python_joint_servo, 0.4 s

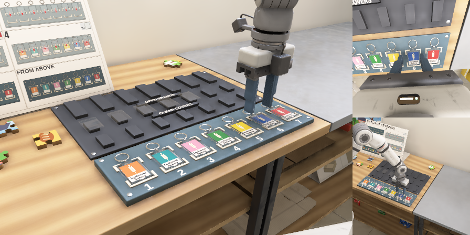R joints 14 37 113 0 30 -36, 533 -121 35, 0 0 -100, 36 -93 0, 44. Torso joints 483. Camera 0 197 317, 85 -23 -47, -24 -97 2
arm.servo_j([0.251, 0.637, 1.975, -0.001, 0.529, -0.621])
arm.gripper.move(0.044)
torso.move(0.483)

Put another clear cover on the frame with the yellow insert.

arm.servo_j([0.121, 0.719, 1.785, 0.000, 0.640, -0.493])
